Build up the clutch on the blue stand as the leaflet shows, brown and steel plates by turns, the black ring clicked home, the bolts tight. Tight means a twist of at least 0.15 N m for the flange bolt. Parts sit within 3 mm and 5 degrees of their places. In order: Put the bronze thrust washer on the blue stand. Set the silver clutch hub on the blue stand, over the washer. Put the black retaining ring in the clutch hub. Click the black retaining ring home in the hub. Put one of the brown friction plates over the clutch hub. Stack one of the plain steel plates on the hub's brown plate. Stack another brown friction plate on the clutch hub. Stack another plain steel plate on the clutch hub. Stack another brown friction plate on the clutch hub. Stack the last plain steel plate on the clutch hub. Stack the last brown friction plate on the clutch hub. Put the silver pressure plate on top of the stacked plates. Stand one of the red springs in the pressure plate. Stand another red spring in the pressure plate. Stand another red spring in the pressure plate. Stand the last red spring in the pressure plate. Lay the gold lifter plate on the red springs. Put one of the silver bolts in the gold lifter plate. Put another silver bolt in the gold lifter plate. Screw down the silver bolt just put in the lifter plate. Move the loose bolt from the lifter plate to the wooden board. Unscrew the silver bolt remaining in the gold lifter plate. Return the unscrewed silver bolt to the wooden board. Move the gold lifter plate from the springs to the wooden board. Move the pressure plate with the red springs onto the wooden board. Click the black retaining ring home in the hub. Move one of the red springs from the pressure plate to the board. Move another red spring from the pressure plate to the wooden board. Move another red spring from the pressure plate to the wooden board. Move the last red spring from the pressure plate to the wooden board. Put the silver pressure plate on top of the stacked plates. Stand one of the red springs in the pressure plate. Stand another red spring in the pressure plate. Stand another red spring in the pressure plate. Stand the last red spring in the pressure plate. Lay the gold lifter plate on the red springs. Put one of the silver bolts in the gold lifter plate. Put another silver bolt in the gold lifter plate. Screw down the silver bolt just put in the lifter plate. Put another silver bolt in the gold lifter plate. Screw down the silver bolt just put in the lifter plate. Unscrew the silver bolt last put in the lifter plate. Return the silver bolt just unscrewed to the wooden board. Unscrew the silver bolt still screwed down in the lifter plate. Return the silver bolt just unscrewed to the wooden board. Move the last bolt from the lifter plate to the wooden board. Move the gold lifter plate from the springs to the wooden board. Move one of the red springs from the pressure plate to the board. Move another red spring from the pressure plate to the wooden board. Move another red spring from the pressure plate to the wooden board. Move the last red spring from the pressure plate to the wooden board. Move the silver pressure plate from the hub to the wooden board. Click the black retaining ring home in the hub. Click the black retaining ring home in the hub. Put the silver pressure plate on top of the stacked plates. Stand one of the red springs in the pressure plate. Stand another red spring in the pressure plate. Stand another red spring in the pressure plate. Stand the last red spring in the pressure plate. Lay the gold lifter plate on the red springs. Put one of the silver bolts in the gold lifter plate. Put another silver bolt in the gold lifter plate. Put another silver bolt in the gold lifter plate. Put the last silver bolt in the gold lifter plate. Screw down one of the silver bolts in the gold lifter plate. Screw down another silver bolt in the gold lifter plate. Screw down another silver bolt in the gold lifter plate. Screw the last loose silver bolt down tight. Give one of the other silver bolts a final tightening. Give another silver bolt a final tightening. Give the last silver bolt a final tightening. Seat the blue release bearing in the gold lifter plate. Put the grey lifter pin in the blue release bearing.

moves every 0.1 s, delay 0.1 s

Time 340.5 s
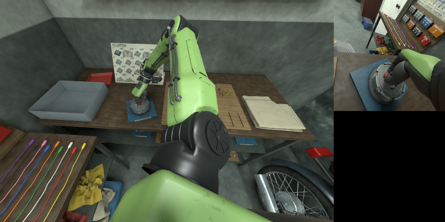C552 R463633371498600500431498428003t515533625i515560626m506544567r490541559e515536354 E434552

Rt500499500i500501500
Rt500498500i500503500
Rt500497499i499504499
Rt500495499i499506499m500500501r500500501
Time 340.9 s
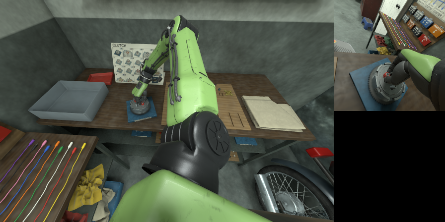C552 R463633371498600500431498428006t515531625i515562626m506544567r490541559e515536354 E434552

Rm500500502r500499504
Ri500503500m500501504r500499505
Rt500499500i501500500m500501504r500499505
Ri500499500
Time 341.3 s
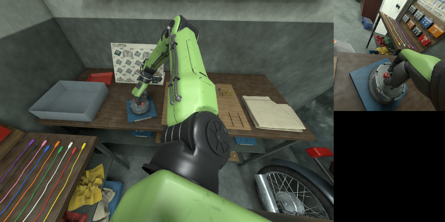C552 R463633371498600500431498428014t515527624i515567626m506544569r490540562e515536354 E434552

Rm500500502r500500502
Rm500500502
Rt500501500
R500498500499499500500m500500502
R500493500498498500500
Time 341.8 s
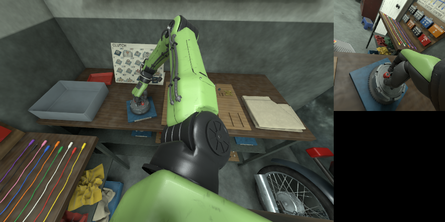C552 R463633370498600500431498428013t515527624i515567626m506544573r490540566e515536354 E434552

R499489501497499500500m500499501
R500487502495503500500
R502488506495507500500t500499500i500501500
R507488515495512500500
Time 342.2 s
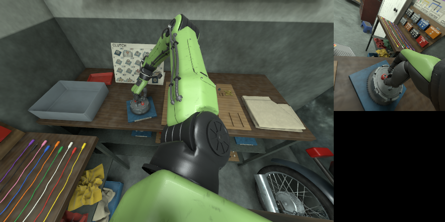C552 R464629371498600494430494429012t515527624i515567626m506543574r490540566e516535354 E434552

R513490525495516499500
R520494532496518499500
R525499535498518499500
R529504534499518498500
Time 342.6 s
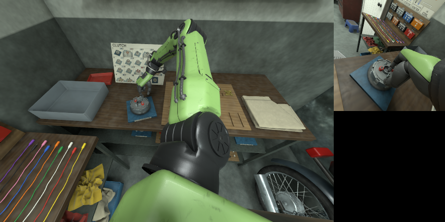C552 R470625382496599489415491448014t515527624i515567626m506543574r490540566e522538355 E434552

R532509532500519497500
R534512530500519497500
R536512529501518498500
R538512528501518498500
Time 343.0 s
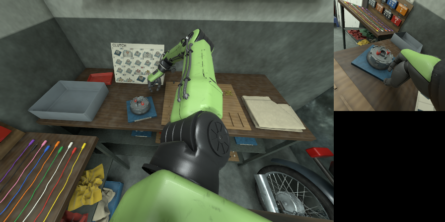C552 R484629396497599489404494474014t515527624i515567626m506543574r490540566e530544354 E434552

R539512525501518498500
R539511523501518497500
R539510522501519497500
R538509520501519498500
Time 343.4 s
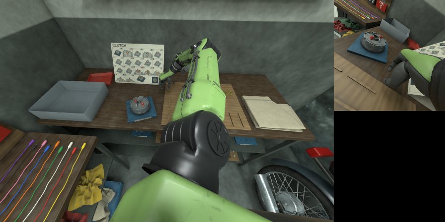C552 R501634407497600491400497501014t515527624i515567626m506543574r490540566e538551353 E434552

R539509518500518498500
R539508517500518498500
R538508516501518498500
R537507515501519498500
